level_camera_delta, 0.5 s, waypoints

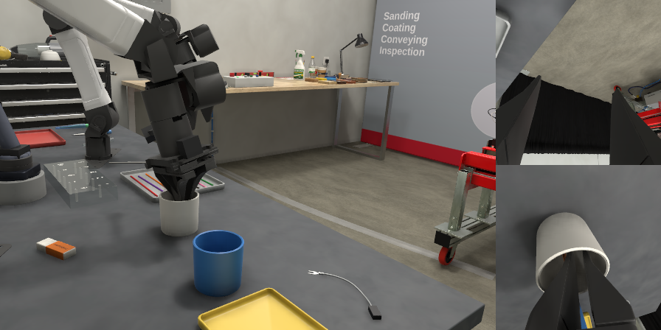R -102 260 655, 28 96 -2, 75 -21 63, 10. L -122 204 1084, 46 88 -10, 42 -12 90, 75. Camera 310, 1 28 96, 100 -4 0

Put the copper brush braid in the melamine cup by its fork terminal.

R499479500500500500500 L500500500
